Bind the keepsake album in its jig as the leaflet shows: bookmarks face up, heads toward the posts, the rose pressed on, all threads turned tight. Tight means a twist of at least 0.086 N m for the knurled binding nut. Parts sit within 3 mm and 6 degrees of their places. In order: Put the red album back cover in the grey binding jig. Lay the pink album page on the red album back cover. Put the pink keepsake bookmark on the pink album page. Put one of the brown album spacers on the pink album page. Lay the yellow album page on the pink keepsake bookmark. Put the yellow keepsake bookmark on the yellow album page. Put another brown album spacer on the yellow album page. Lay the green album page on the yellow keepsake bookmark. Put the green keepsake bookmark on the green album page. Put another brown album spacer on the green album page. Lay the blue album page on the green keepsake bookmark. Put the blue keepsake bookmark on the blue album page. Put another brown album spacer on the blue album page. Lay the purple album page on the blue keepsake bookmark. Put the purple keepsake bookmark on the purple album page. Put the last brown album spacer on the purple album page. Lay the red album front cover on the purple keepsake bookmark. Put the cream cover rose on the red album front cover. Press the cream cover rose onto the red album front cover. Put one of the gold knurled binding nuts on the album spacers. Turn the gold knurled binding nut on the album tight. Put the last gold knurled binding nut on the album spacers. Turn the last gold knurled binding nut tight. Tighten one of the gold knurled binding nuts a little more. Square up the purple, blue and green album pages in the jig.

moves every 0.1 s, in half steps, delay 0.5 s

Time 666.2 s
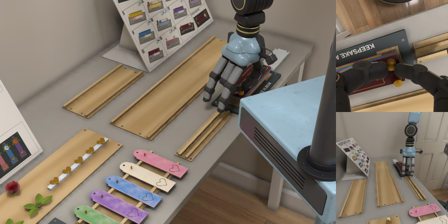C536 R546699543497600499409497458008t500482659i530595676m500513661r470595676e565518519

R500498500500606500500
R500498500500588500500
R498500500500566500500e465504476
R498500500500536500500
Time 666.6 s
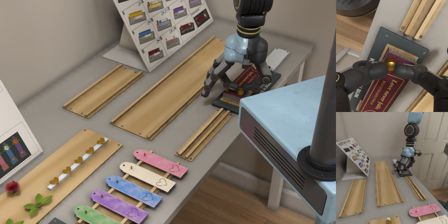C536 R546699544497600501407496537008t500482658i530595676m500514661r470595676e560518515

hold
hold
R500500498500492500500t500506497m500490494
R500498498502484500500t500502499m500496498
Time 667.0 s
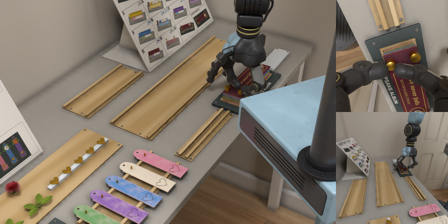C536 R546699544498600503450497586008t500482658i530595676m500514661r470595676e553518510

R500498498500462500500t500499500m500501500
R500496498500440500500
R500496498500414500500t500498500m500501500
R502498498500392500500t500498500i500502499m500502500r500502499
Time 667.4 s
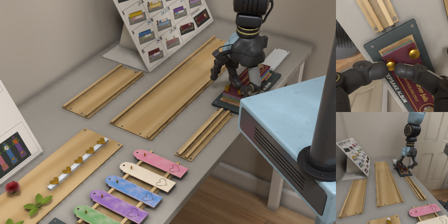C536 R546698544498600503454496589008t500482658i530595676m500514661r470595676e552518510

R502500498500382500500t500497500i500515492m500504500r500515492
R500500498498382500500t500498499i500517491m500504499r500517491
R500500498498382500500i500516490r500517490
R500500498500382500500i500516489m500501499r500516489
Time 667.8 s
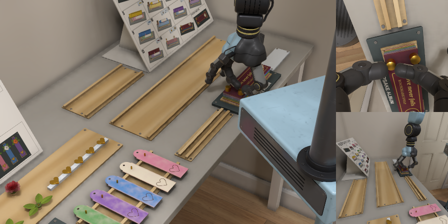C536 R546698543497600503429496570009t500482658i530595676m500514661r470595676e555518511

R502500500500384502500i500513490r500513490e527502522
R502500500500384502500i500510492r500510492
R502500500500384500500
R502500500500382500500i500504496r500503497
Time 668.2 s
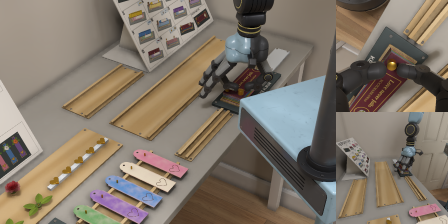C536 R546698543497600500400497492015t500479658i530609669m500518660r470609669e563517516

R500502500500382500500
R502504502500388500500t500501500
R502504500500406500500r500503497
R500502500500430500500i500503497m500499500r500503497
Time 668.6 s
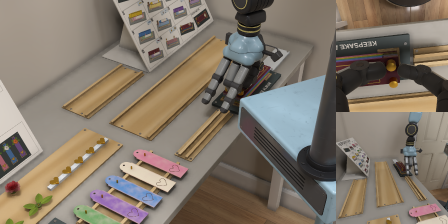C536 R547698543498600498442497419016t500479657i530621660m500518660r470622659e569517520

R500502500500464500500t500504500m500495500r500503497
R500500500500494500500
R500500498500510500500t500504500m500495500
R500500498500518500500t500499500m500495500
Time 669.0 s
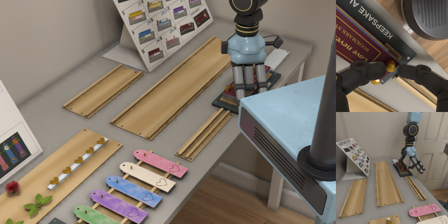C536 R547699543501600497529497404015t500480657i530622660m500518660r470622660e575519526

R500500498500536500500t500499500m500499500
R500500498500558500500t500502498i500503498m500496497r500502498
R500500500500586500500t500506497i500499501m500492495r500499501e477498485
R498500500500606500500t500508496i500494504m500489493r500495504
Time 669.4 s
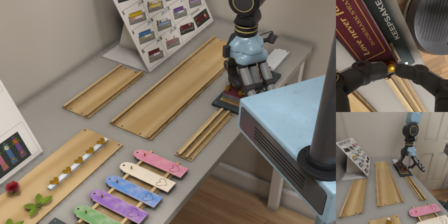C536 R547699543501600497543497410009t500482658i530621660m500514660r470621660e576519526

R498500500500616500500i500492506r500492506
R500500502500616500500t500508496i500492506m500488493r500492506
R500500502500616500500i500492505r500492506
R498500502500616500500t500508496i500492505r500492505
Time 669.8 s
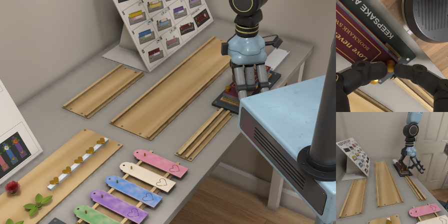C536 R547699543500600497502497400008t500481658i530622660m500513660r470620661e573519524

R498500502500616500500i500492505r500494504
R500500502500616500500i500492505r500498501
R500500502500616500500i500492505r500496502
R502500502500614500500i500492504m500487493e462500474
